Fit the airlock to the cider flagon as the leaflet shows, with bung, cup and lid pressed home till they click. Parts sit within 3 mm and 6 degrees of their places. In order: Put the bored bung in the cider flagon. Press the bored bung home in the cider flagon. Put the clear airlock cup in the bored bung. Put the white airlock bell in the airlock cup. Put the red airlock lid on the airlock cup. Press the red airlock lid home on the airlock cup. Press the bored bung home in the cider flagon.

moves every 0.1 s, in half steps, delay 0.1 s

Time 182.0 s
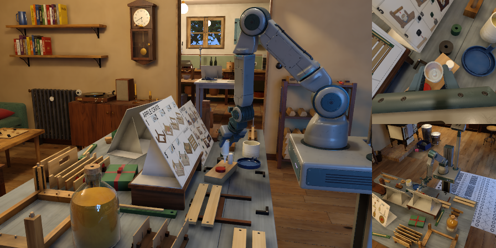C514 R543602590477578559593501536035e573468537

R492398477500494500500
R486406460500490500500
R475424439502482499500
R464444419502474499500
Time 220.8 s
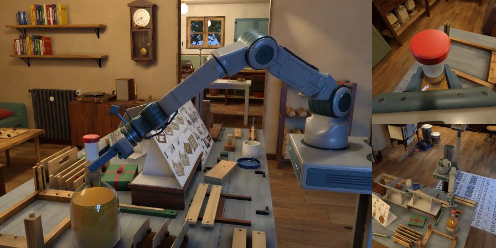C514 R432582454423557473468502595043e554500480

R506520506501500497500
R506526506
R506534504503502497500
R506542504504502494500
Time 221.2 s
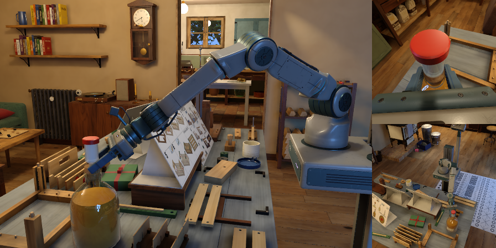C514 R432583454422557473468502595043e554501479

R506544504
R506542506
hold
hold
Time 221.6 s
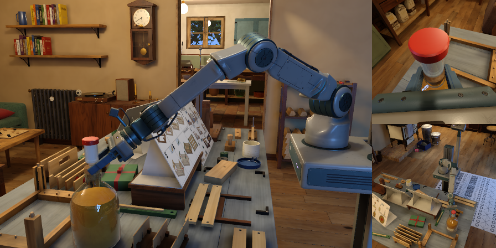C514 R432584454423557473468502595043e553502479

R508530506
R508522504503500497500
R510516503
R510514503501500497523
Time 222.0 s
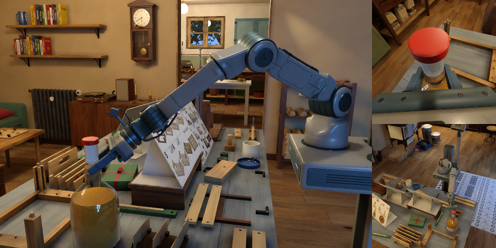C514 R432584454423558473468502595043e554502479

hold
hold
R508506499
R512500498
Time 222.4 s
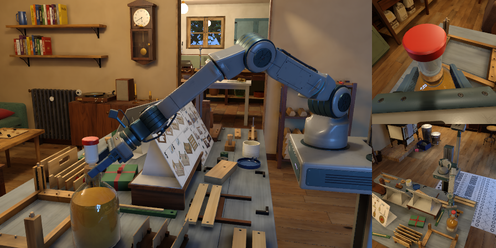C514 R432585455423558474468501595066e553502480

R519492500
R531484504
R550472510501500502500
R565466518e532458489
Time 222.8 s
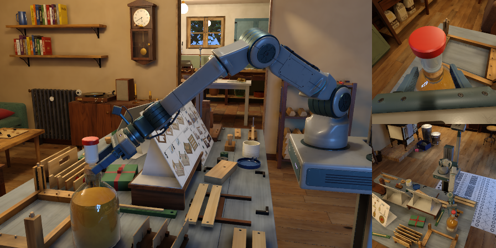C514 R437581456423558474468501595066e558496477

R570470520e531458498
R565478524e527466499
R553486518e518478502
R537490509e506488506
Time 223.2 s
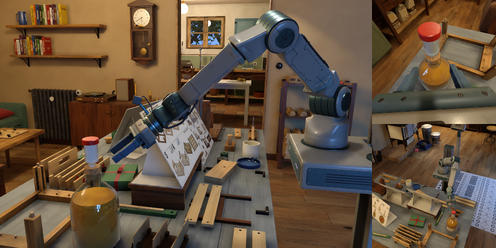C514 R450575461423558473468501595066e568486474

R520498504e492500509
R509502501
hold
hold
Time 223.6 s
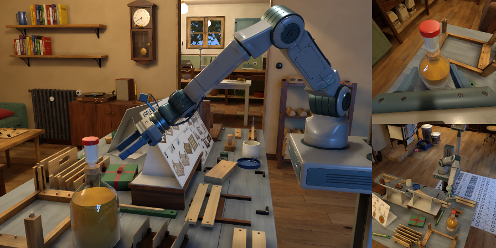C514 R452574461423558474468501595066e570485473

hold
hold
hold
hold
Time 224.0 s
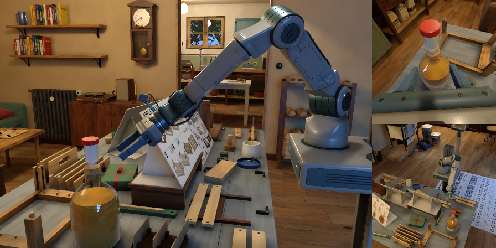C514 R452574461423558474468501595066e570485474

hold
hold
hold
hold
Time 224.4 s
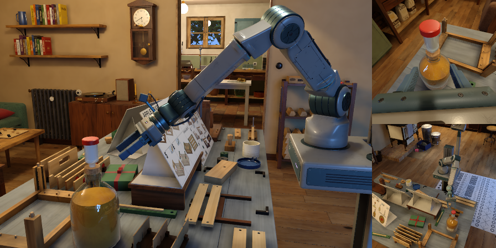C514 R452574461423558474468501595066e570485474

done
